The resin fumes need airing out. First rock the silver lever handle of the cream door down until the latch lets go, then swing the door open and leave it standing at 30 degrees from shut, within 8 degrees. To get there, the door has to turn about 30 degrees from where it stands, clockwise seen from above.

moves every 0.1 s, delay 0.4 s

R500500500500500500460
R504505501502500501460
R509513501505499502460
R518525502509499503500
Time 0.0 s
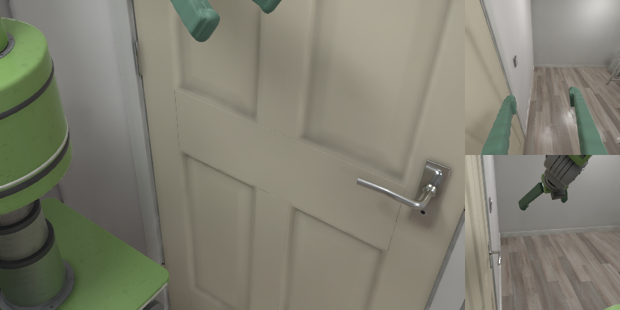C540 R506573408567552447445486418140e378468469

R526536503513499504460
R530542504515498505460
R531544504516498505460
R530543504517498504460
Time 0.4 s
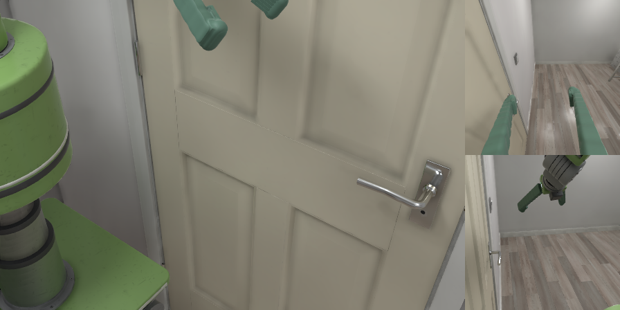C540 R508577409566556450446490417134e381468469

R530543505517498504460
R530543505516498504460
R531542505516498504460
R532541506517498504466
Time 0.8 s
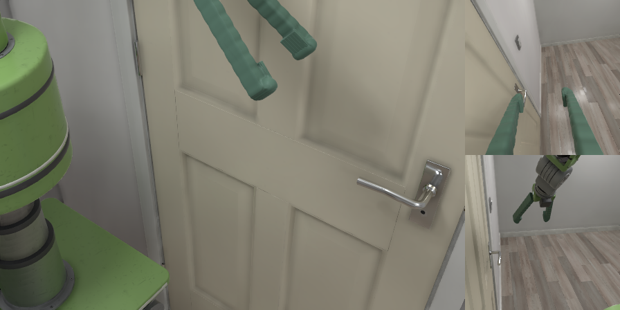C540 R522597410562571466447506415099e401471462

R532540506517498503500
R531541506516498503500
R532541507516498503500
R531540507516499502500
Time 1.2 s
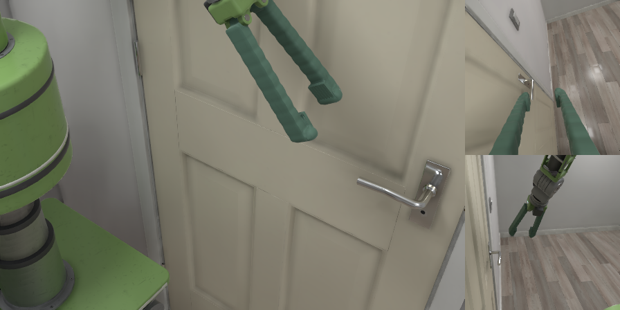C540 R535617412557581487448523418063e422480451

R530539507515499501500
R525532508512499501500
R518522506508499500500
R510511503504500499500
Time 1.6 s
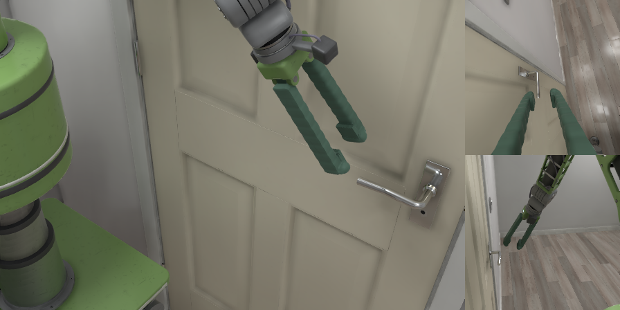C540 R549636415552585510448540424042e441496439

R504504501502500499500
hold
hold
R501501500
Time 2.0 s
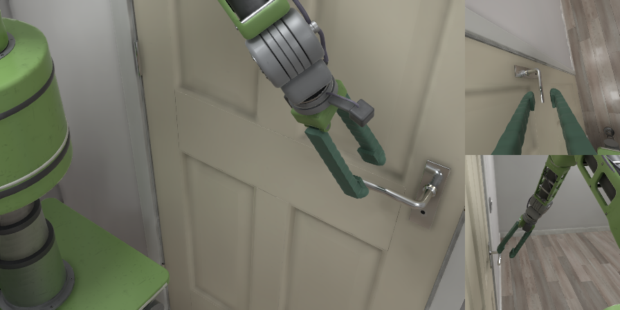C540 R558649418549584524448551431042e454513430

R505508503
R510516506
R514522508
R515524509500500500460
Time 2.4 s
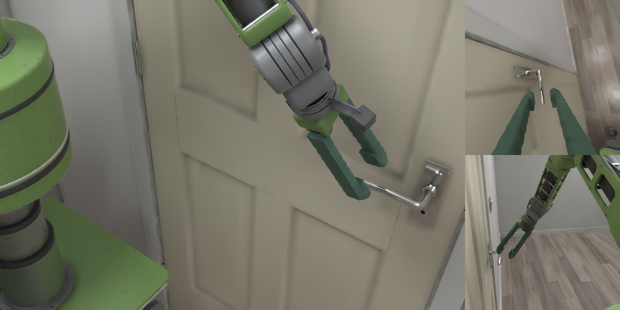C540 R559649418550583525448552432042e455515429

R512520507500500499460
R509515505499500499460
R506509503
R504505501500500500464
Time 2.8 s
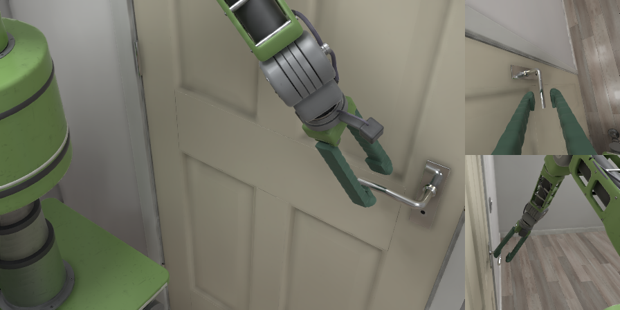C540 R563657421549583525448552432042e458521430

hold
hold
hold
R500500500499500499500
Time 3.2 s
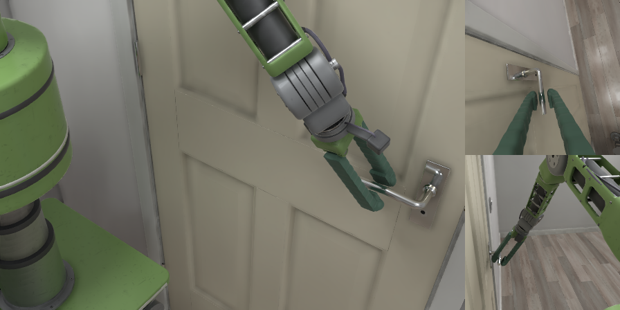C540 R567663423550583525449551431023e463527431

R501502500497500496500
R501504501495499493500
R501506500494499492500
R501507499493499491500
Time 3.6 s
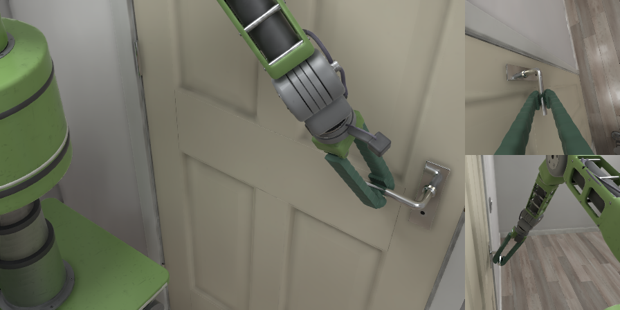C540 R567663423550583525448552432011e463528430

R501508499492499491500
R501508499492499492500
R501508500492498492500
R501509500492498491500
